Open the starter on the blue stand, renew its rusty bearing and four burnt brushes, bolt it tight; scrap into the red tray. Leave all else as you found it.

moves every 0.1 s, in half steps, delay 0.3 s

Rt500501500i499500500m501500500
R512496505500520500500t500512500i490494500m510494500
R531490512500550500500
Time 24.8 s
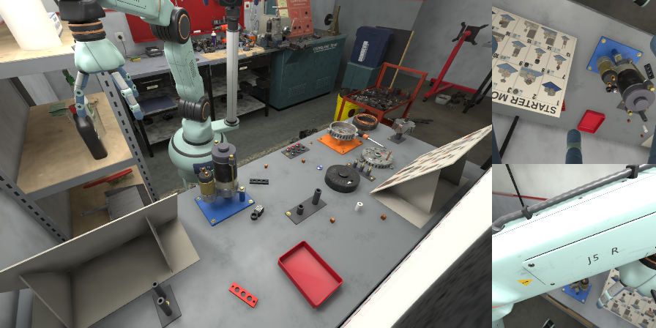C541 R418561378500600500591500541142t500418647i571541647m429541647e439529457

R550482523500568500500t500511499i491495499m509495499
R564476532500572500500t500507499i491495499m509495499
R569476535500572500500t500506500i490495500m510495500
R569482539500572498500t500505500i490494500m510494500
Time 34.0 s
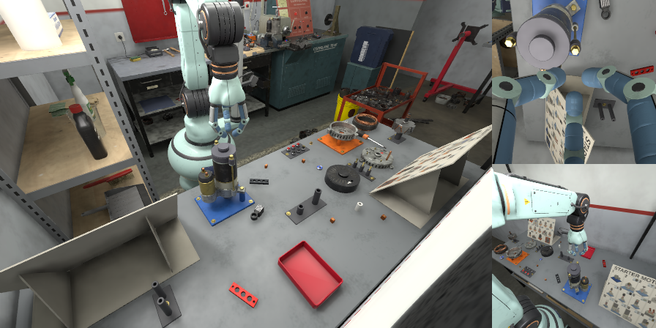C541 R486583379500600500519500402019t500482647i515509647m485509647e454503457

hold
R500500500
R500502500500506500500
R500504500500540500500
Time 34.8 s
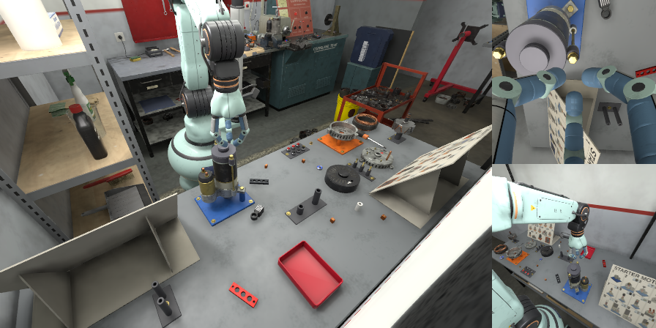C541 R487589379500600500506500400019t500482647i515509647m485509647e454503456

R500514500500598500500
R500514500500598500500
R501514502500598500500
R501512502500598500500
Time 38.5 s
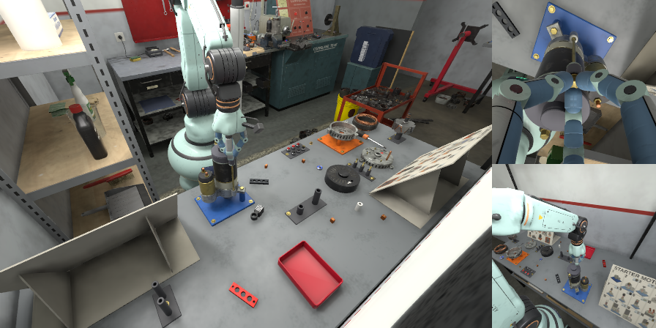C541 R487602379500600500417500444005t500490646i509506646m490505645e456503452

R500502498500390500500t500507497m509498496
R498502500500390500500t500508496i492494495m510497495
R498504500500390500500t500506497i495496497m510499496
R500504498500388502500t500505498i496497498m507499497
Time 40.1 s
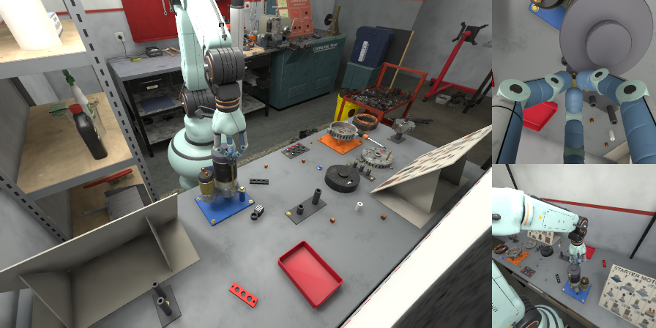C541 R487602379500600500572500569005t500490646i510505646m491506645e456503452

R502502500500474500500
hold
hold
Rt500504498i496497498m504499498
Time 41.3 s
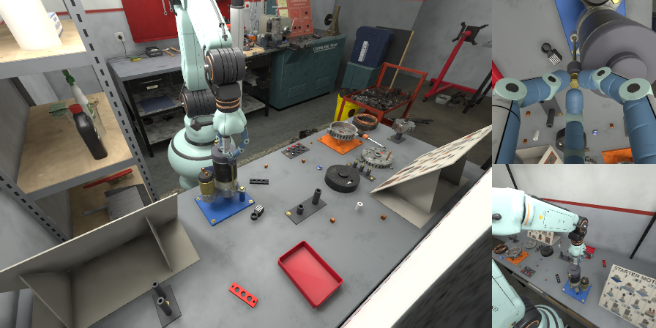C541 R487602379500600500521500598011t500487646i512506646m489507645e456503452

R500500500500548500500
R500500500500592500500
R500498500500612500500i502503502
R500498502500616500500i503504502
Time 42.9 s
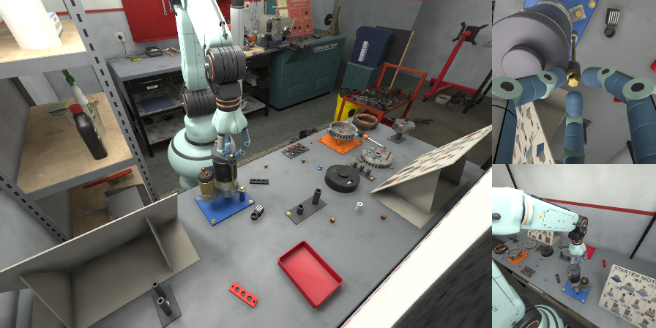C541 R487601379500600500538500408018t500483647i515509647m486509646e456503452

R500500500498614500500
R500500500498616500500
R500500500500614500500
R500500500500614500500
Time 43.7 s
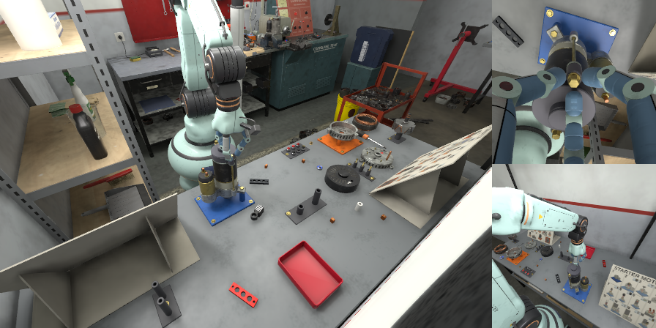C541 R487601379500600500402500479018t500482647i515509647m485508646e456503452

R500504500500566500500
R500502500500524500500m498500501
hold
Rm497500501
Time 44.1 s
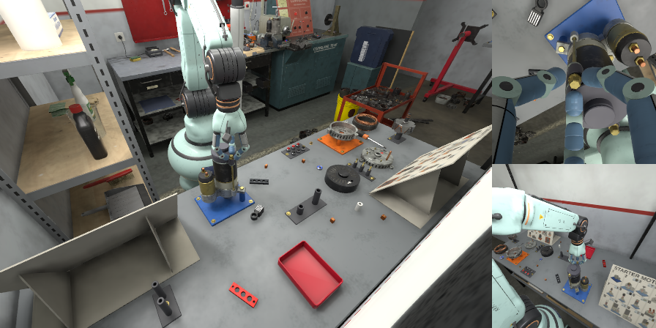C541 R487602379500600500419500559018t500482647i515509647m486509646e456503452

Rt500505500i495497500m502497501
hold
Rt500505500i495497500m503497501
Rt500505500i495497499m504497500
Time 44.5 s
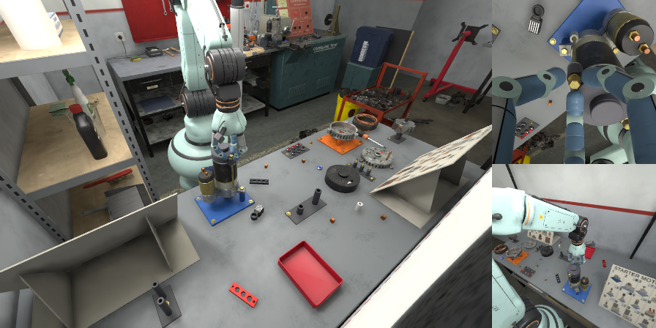C541 R487602379500600500426500568018t500482647i515509647m487509646e456503452

Rt500505500i499499499m504497500
Rt500503500m500499500
Rt500503498i494496497m504497498
Rt500506496i489493494m508495495
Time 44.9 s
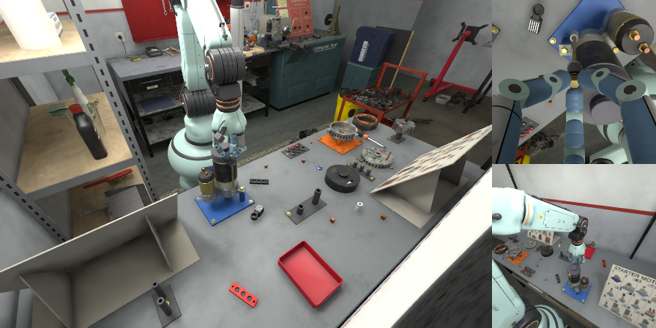C541 R487602379500600500426500568008t500488647i511506648m490506647e456503452

R500504500498492500500t500508494i486492492m511493493
R500504500498450500500t500508495i488493493
R500502500500408500500t500508496
R500502498500388500500
R500502498500382500500
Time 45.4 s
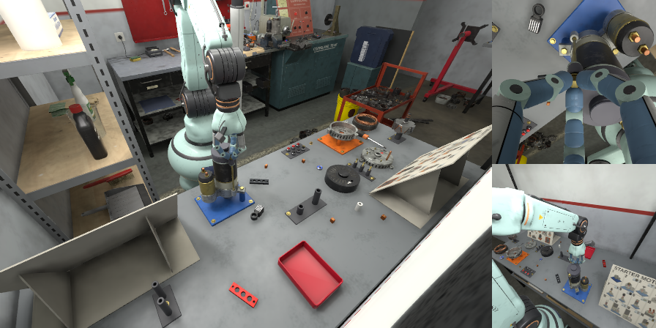C541 R487602379500600500422500562005t500490646i509506647m491505646e456503452

R500502500500384500500
R500502500500384500500
R500502500500384500500m511496494
R500502498500384500500
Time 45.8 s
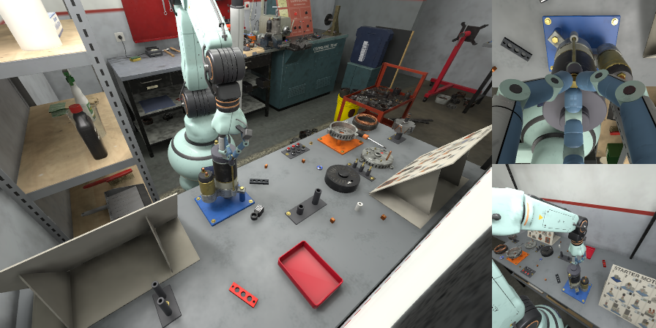C541 R487602379500600500401500484005t500490646i509506646m490505646e456503452

R500502498500382500500
R500502498500384500500
R500502498500384500500
R500502500500382500500i490493494m512496494
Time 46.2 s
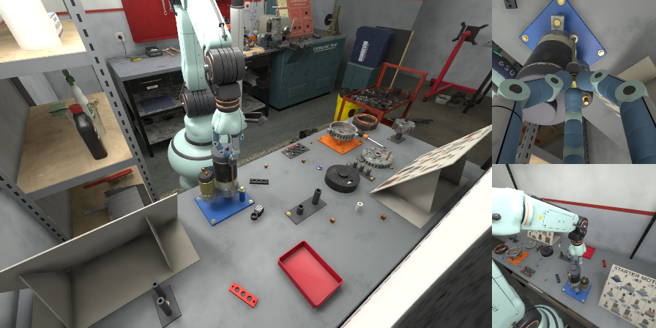C541 R487602379500600500448500414005t500489646i509506646m490505646e456503452

R500502498500384500500
R500502498500384500500
R500502498500384500500
R500502498500384500500
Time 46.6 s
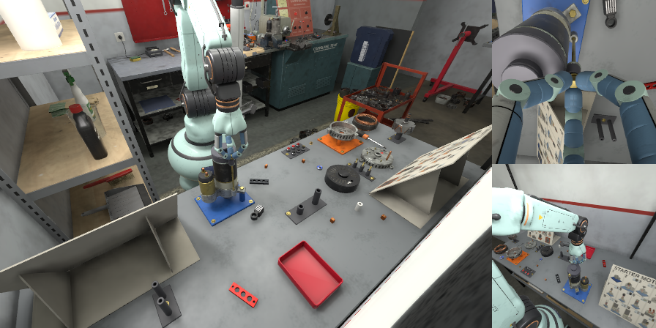C541 R487602379500600500533500406005t500489646i509506646m490505646e456503452

R500502498500384500500
R500502498498382500500
R500502498498382500500
R500502498500384502500
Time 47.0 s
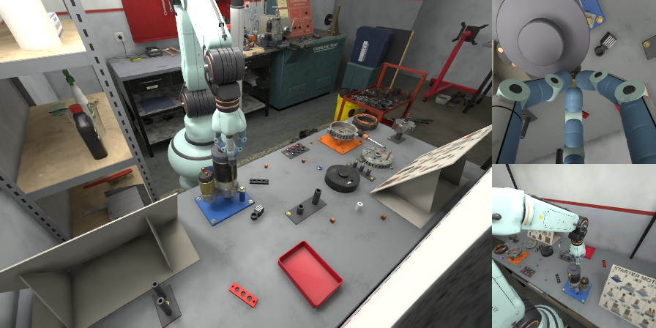C541 R487602379500600500593500464005t500489646i509505646m491505646e456503452

R502502499500384502500
R500502498500384500500
R500502500500384500500
R500502500500384500500
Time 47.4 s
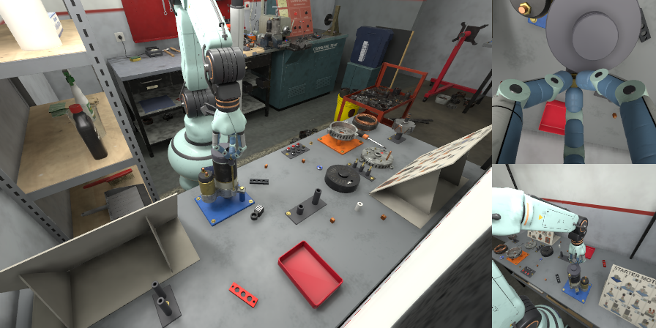C541 R487602379500600500587500549005t500489646i509505647m491505646e456503452

R500502498500382500500
R500502498500392500500
R500502500500430500500
hold
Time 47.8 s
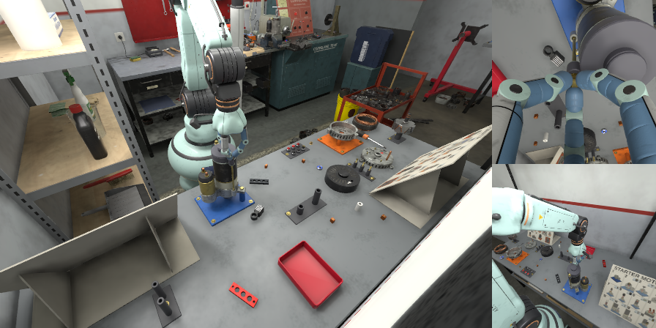C541 R487602379500600500520500598005t500490646i509506647m491506646e456503452

hold
hold
Rt500504498i495496497m505498497
Rt500501500i499500500m501500500
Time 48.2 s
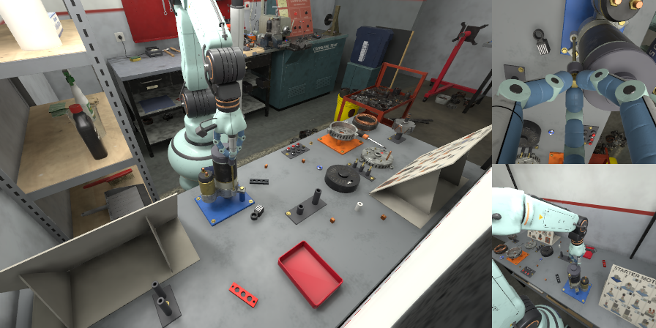C541 R487602379500600500478500598006t500489646i510506647m490506646e456503452

Rt500498500i502501500m498501500
Rt500496500i504502500m497502500
Rt500495500i504502500m496502500
Rt500496500m497502500
Ri504502501m499501500
hold
R500500500500526500500i504502501
R500500500500572500500
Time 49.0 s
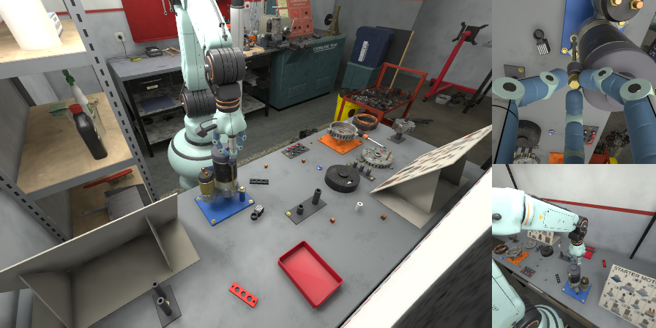C541 R487602379500600500478500598014t500484647i512507646m487508646e456503452

R500500500500604500500i503502501
R500498500500614500500
R500498500500614500500
R502500500500616500500i501504501
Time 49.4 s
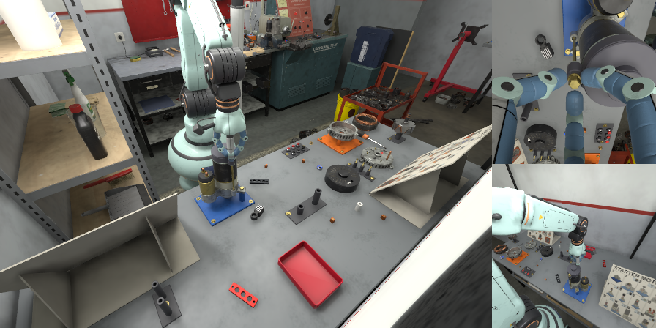C541 R487602379500600500503500600017t500484646i515508646m487508646e456503452

R502500500500616500500
R500498500500614500500i500501500m499500500
R500498500500616500500t500499500i499499499
R500500500500616500500
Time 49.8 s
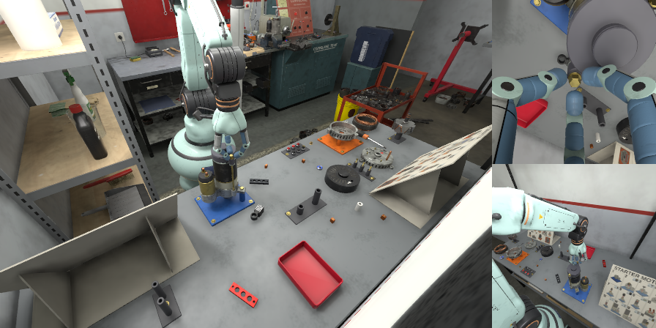C541 R487601379500600500578500562018t500484646i516509647m487508646e456503452

R500500500500614500500m499500501
R500500500500614500500i500499500
R500500500500614500500
R500500500500616500500
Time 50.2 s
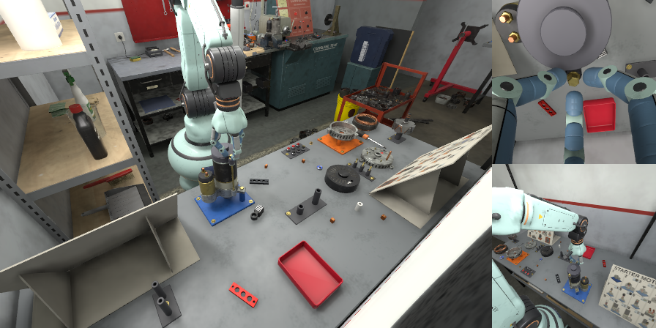C541 R487601379500600500598500480018t500483646i515509646m486508646e456503452

R500500500500616500500
R500500500500616500500
R500500500500614500500
R500500500500616500500
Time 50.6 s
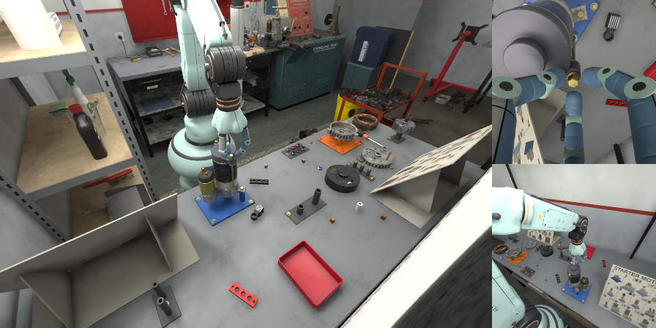C541 R487601379500600500548500412019t500483646i515509646m485509647e456503452

R500500500498616500500
R500500500498616500500
R500502500500616500500
R500502500500614500500
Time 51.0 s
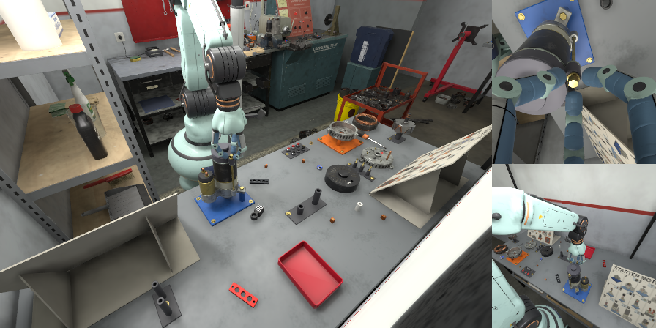C541 R487601379500600500464500407019t500483646i515509646m485508647e456503452

R500502500500616500500
R500504500500614500500
R500504500500588500500
R500502500500544500500m498501500
